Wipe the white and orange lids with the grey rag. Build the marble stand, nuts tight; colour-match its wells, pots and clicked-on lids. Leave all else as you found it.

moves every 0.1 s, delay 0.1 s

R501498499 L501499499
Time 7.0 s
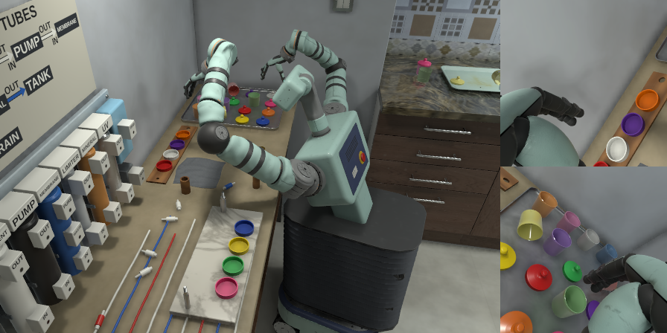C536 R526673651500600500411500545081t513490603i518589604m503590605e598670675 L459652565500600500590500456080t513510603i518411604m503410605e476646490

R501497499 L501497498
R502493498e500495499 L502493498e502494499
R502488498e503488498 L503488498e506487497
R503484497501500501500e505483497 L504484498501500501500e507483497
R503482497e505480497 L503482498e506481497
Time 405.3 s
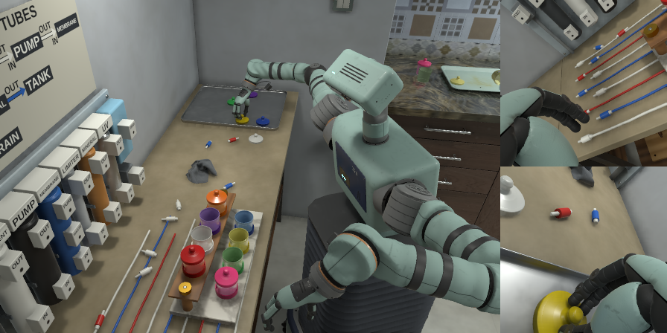C536 R493708634500600500427500431016t513523605i520552606m506553606e564652610 L517664361500600500598500519064t513499605i520423605m505422605e612634351

Rt500505500i500494500m500494500e500504500
Rt500501500i500494500m500494500
Ri500494499m500494499e500506500
Rt500506499i499497499m499497499
Rt501514496i499496498m499498498
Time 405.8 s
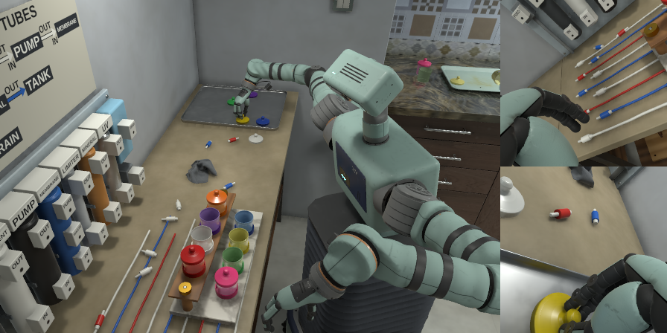C536 R492707634500600500427500431009t512524605i521546606m506546606e564654610 L517664361500600500598500519064t513499605i520423605m505422605e612634351

Rt502520493i498494497m499497497e500506500
Rt503520493i498492496m500494497
Ri497490496
Rt503517494
Rm499493497
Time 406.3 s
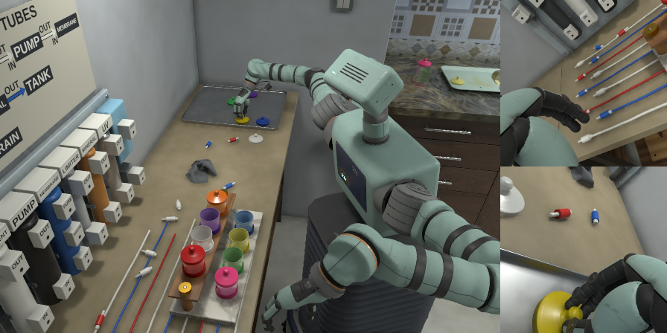C536 R493708634500600500427500431005t512528604i520546606m506546605e565655609 L517664361500600500598500519064t513499605i520423605m505422605e612633351

hold
R501498500
R501489500
R500479498
R500469493
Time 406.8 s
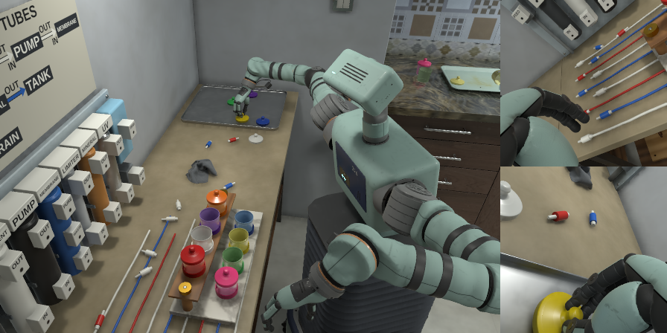C536 R493706634500600500428500431005t512528604i520546606m505545605e565655610 L517664361500600500598500519064t513499605i520423605m505422605e612633351

R499463487
R496466476
R494472465
R492480456
R491487450
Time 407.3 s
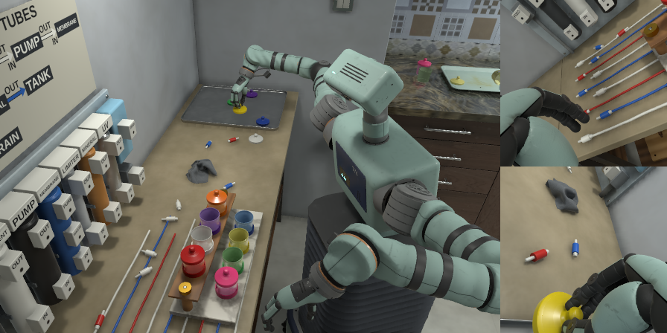C536 R490688622500600501427501431005t512528604i520546606m505545605e570649609 L517664361500600500598500519064t513499605i520423605m505422605e612633351

R491490447e506501499
R491491447e500501500
R491491447
R492491447498500501500
R493491446
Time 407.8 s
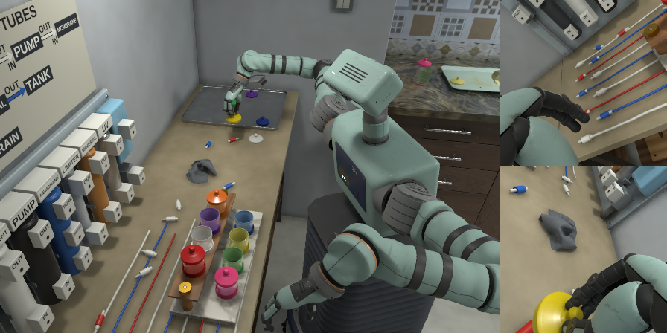C536 R484684593500600501427501431005t512528604i520546606m505545605e572647609 L517664361500600500598500519064t513499605i520423605m505422605e612634351

R493491446e486493500
R493491446e482493500
R494491446e478490499
R495490447e475487498
R496491447i498489495m500495497e472486497
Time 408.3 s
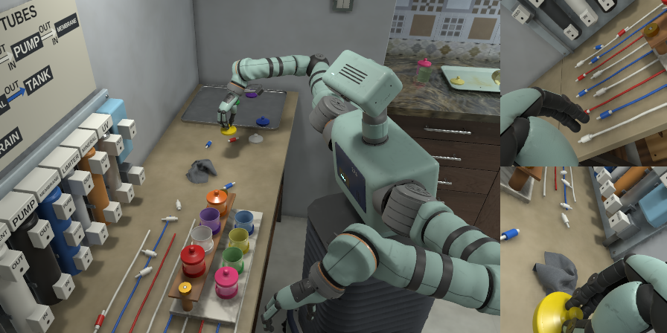C536 R480679563500600500427500431005t512528604i520546606m505545605e564642609 L517664361500600500598500519064t513499605i520423605m505422605e612634351

R496491446e468485495
R497491446e465484492
R497491446
R498491446
R499490447
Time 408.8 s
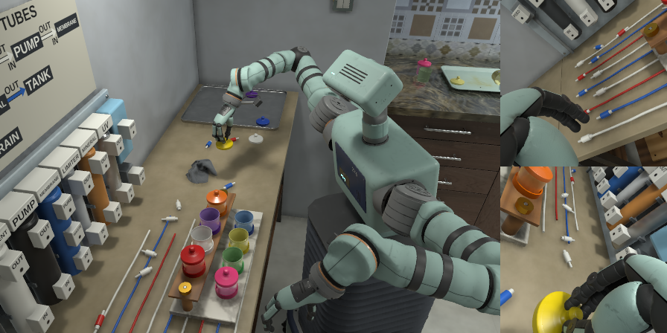C536 R478675533500600500427500431005t511528604i521546605m506546605e546634605 L517664361500600500598500519064t513499605i520423605m505422605e612634351

R501490447498500501500
R502491447
R503491447e462479468
R504490447t505517494i496489496m499494498e464477463
R505490447e467479460
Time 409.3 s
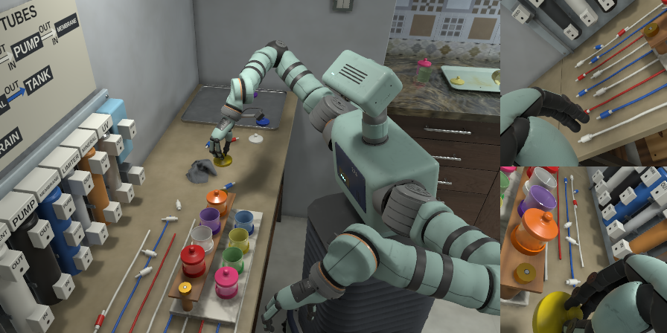C536 R479671506499600499427499431005t511528604i521546605m506546605e524623591 L517664361500600500598500519064t513499605i520423605m505422605e612634351

R507490447e470480457
R509491448e474482455
R511490448e479482453
R512491449e483484451
R514491450e488485451
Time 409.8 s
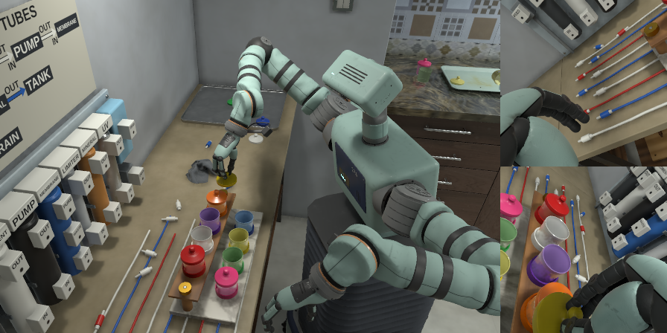C536 R483667477499600499427499431005t513528605i519547606m505545605e509612567 L517665360500600500598500519064t513499605i520423605m505422605e612634351

R516495451e492486451
R515509458t501517494m500496498
R512525466
R508538478498500500500
R504543490
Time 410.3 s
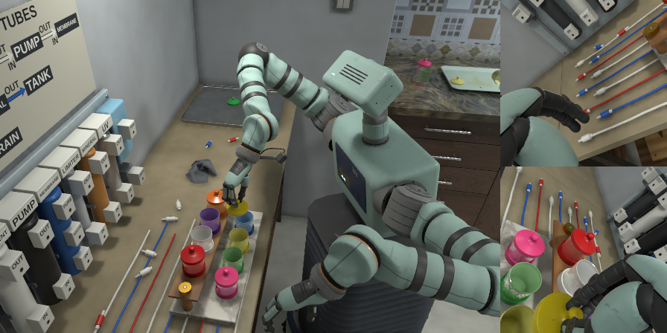C536 R491673450499600499427499431005t513528604i519547606m505545605e504607540 L517665360500600500598500519064t513499605i520423605m505422605e612634351

R502536497
R501524500
R501511501
hold
hold
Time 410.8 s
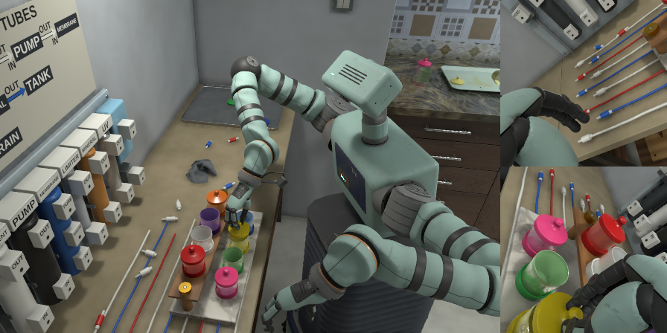C536 R492687448499600498427498431005t513528604i519547606m505545605e498615534 L517665360500600500598500519064t513499605i520423605m505422605e612634351

hold
R500503501498500500500
R499508500496500499500
R500507501
R501505501
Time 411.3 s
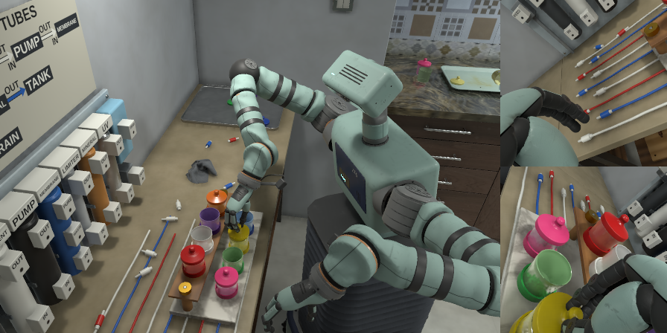C536 R491690447500600494427496431005t513528604i519547606m505545605e497617534 L517665360500600500598500519064t513499605i520423605m505422605e612634351

R501504501
R501504501
R501504501t501517494i498487494
R501504502
R500506502
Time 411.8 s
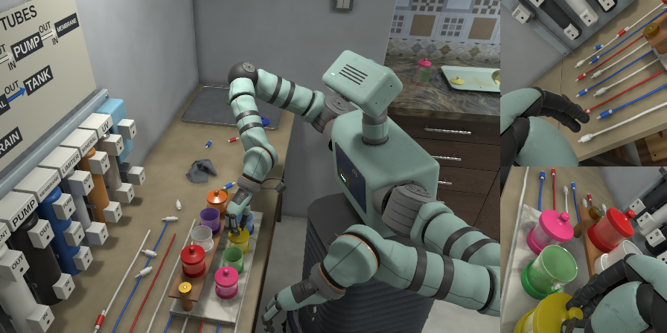C536 R491692447500600494427496431005t513528605i519546606m505545605e496619534 L517664360500600500598500519064t513499605i520423605m505422605e612634351

R500509502
R500512502500500500500t502518494i499490497m500493497
R500513501
R500514501
R500513501
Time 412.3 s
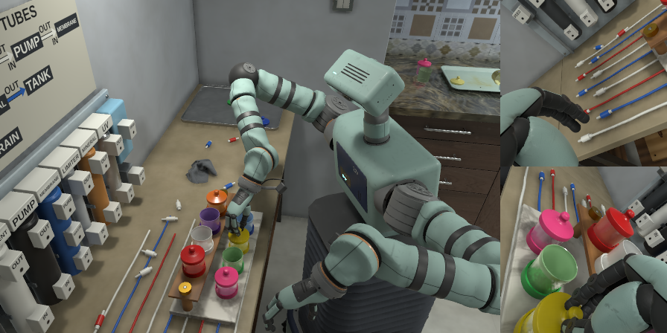C536 R491693448499600493427495431005t513528604i521546606m505545605e495620534 L518664361499600500598500519064t513499605i520423605m505422605e612634351

R500507501
R500501501
R501500501
hold
hold
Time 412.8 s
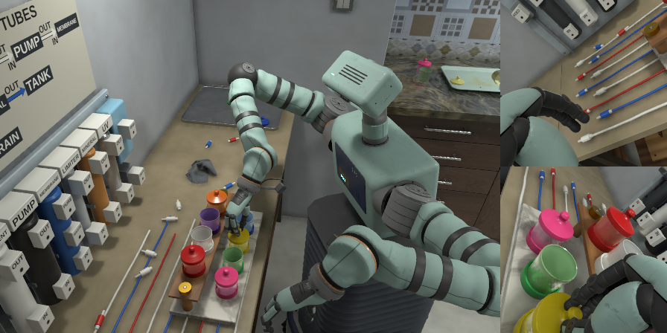C536 R491693447500600494427496431005t513528605i521546606m505545605e496620534 L517665360500600500598500519064t513499605i520423605m505422605e612634351

hold
R501498501
hold
hold
hold
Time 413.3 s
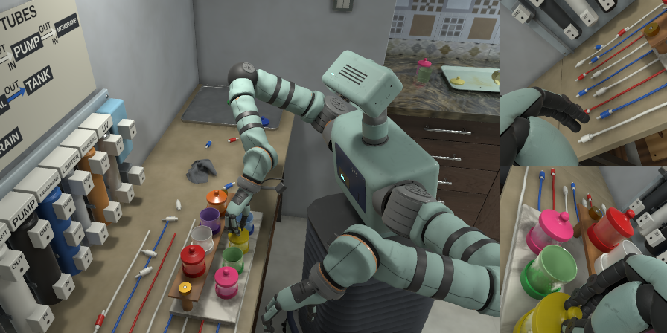C536 R491693447500600494427496431005t513528605i521546606m505545605e496620534 L517665360500600500598500519064t513499605i520423605m505422605e612634351

Rt502515495i497492497m499494497
R501500502t501506499i499497499m500497499
Rt500499500i500501500m500501500
Rt500499500
Rt500499500i500502500m500502500
Rt500498500i500502500m500503500
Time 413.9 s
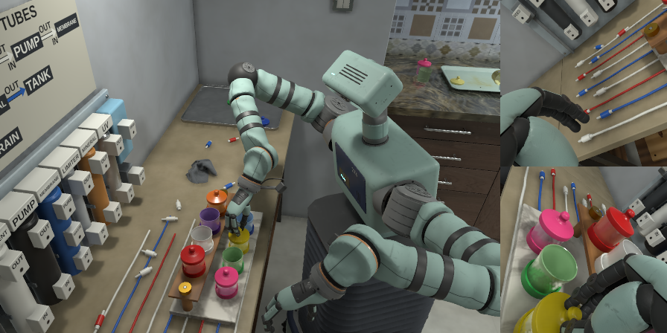C536 R491693448500600494427496431007t512527605i521547606m505546605e496620534 L517664360500600500598500519064t513499605i520423605m505422605e612634351

Rt500496499i500505499m500506500
Rt500490499i499512499m500514500
Ri499512499m500517500
Rt500495500m500516500
Ri500503500m500504500
R501499501t500501500m500498500
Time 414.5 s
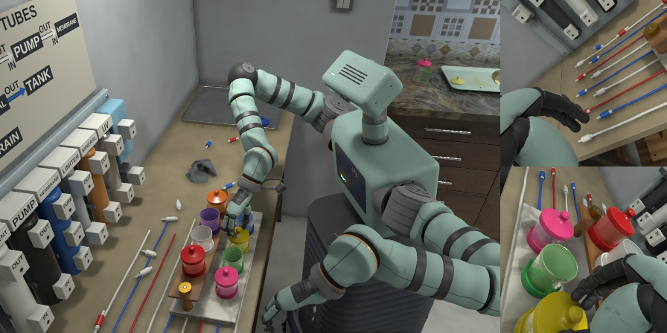C536 R491693448500600494427496431032t512517604i520560605m505563605e496620534 L517665360500600500598500519064t513499605i520423605m505422605e612634351

Rm500496501
hold
R500498501
R501491501
R501481501
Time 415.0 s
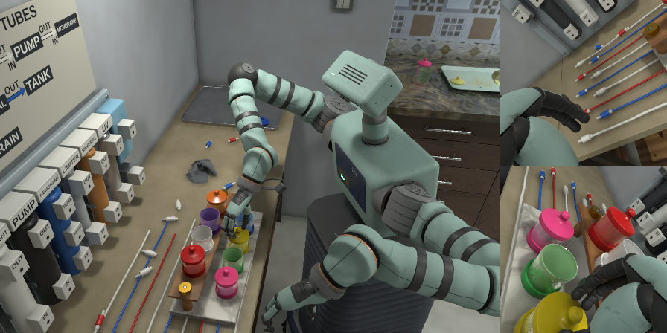C536 R491693448500600494427496431030t512518604i520561605m505561605e496620534 L517665360500600500598500519064t513499605i520423605m505422605e612634351

R501471501
R501463502
R501458502
R501456501
R501463501
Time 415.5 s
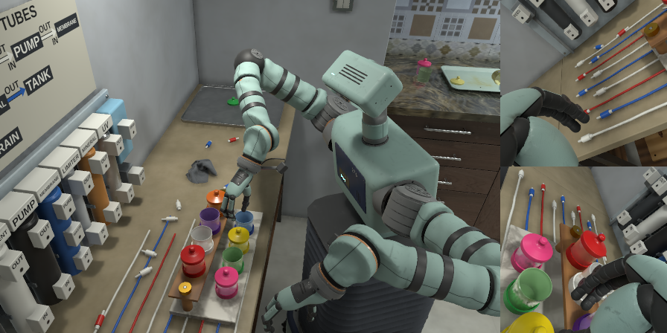C536 R491677448500600494427496431030t512518604i520561605m505561606e501611538 L517665360500600500598500519064t513499605i520423605m505422605e612634351

R500473501
R500485501
hold
R501498501
hold
hold
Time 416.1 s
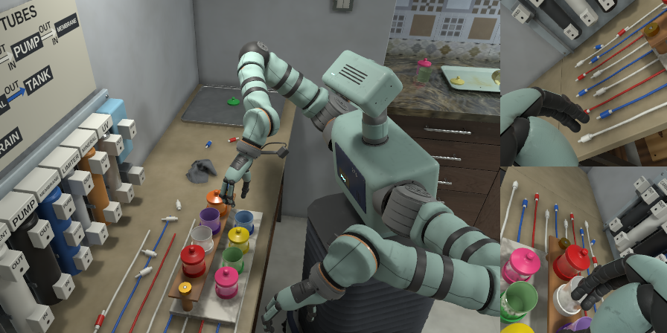C536 R491665447500600494427496431030t512518604i520561605m505561606e504606540 L517665360500600500598500519064t513499605i520423605m505422605e612634351

B497493500
B491480500
B485467500
B481459500
B481458500
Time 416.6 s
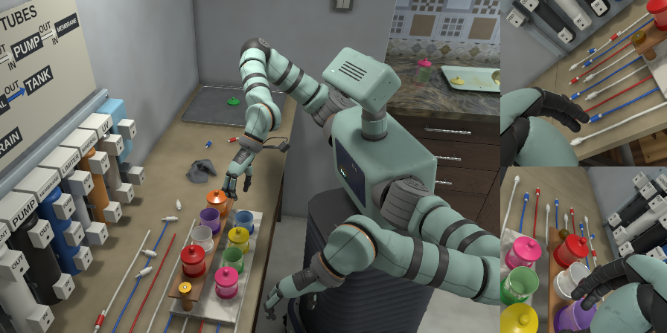C536 R493665458500600494427496431030t512518604i520561605m505561606e506606549 L519665371500600501598500519064t513499605i520423605m505422605e614634360

B484465500
B490478500
hold
hold
hold
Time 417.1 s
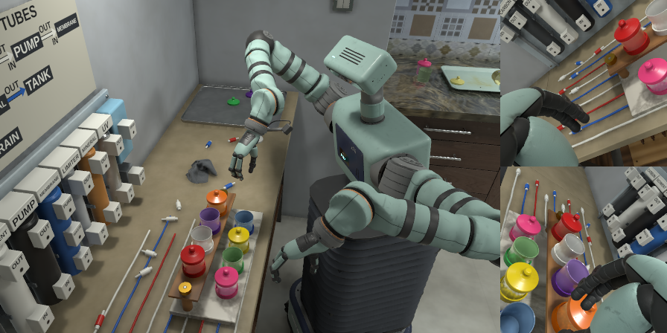C536 R496665473500600494427496431030t512518604i520561605m505561606e509606564 L522664386500600500598500519064t513499605i520423605m505422605e617634377

hold
hold
hold
hold
hold
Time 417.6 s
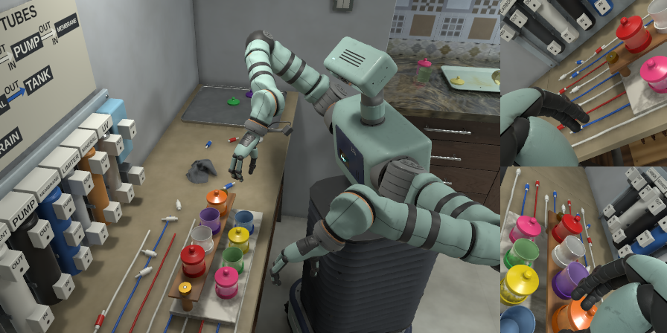C536 R496664473500600494427495431030t512518604i520561605m505561606e509606565 L522664386500600500598500519064t513499605i520423605m505422605e617634376

hold
hold
R499500512500501500500t500495501i500505500m500505500
R496501524500502500500
R492504536500504500500t500496500
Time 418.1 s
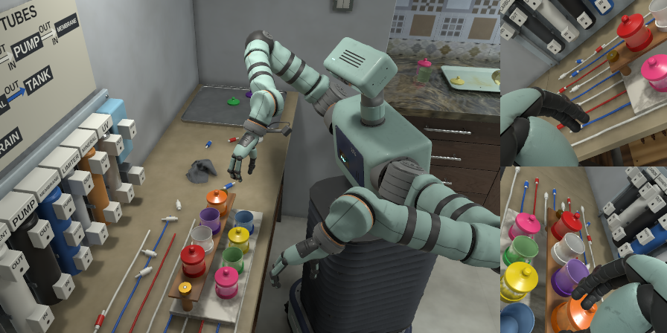C536 R496665474500600494427496432032t512517604i520561605m505562606e509606566 L522665385500600500598500519064t513499605i520423605m505422605e617634376

R489506545500505500500
R489507551501505499500
R490507553501506499500
R490507553501506500500
R491507553501506500500
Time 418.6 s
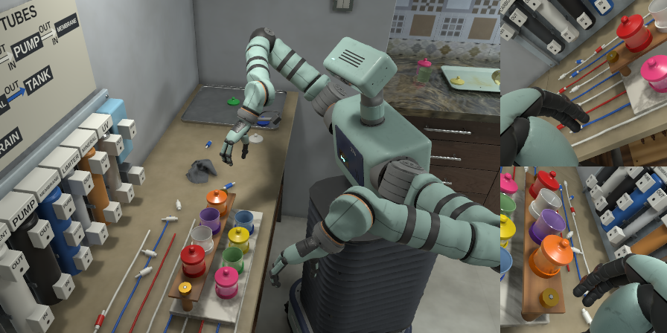C536 R489669501500600494420496440040t512513604i520566605m505566606e512611589 L522665385500600500598500519064t513499605i520423605m505422605e617634376

R492506553501506500500
R492507553501506499500
R493507554501506499500
R494507554501506500500
R494507553502506500500
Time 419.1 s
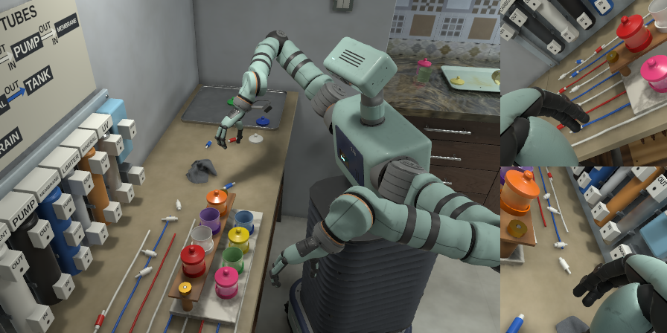C536 R485674530500600495414497449040t512513604i520566605m505566606e526621613 L522665385500600500598500519064t513499605i520423605m505422605e617634376

R495507553502506500500
R495507553501506500500
R496507553501506499500
R497507553501506499500
R497507552501506500500e534518513
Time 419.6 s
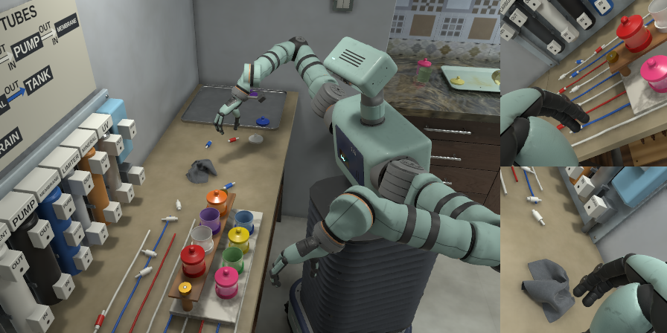C536 R481679559500600496409498459040t512513604i520566605m505566606e547632628 L522664385500600500598500519064t513499605i520423605m505422605e617634376

R497507553501506500500e531518510
R498507553501505500500e529515507
R499506553501506500500e526512504
R499507552501506500500e523511503
R499507552501506500500e520511502
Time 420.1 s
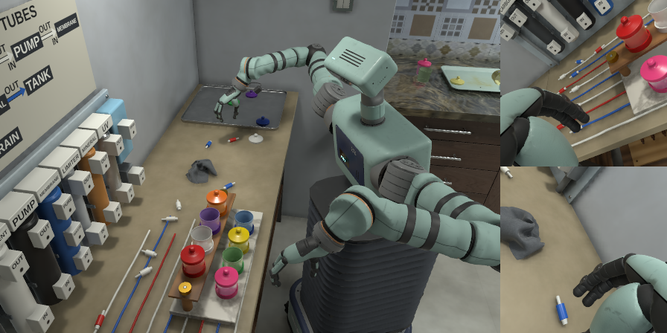C536 R480683589500600496405499469040t512513604i520566605m505566606e565641634 L522665385500600500598500519064t513499605i520423605m505422605e617634376

R500507553501506500500
R501507553502506500500
R501506553502506500500e509506500
R501506552501506500500e506507500
R501507552501506500500e503505500
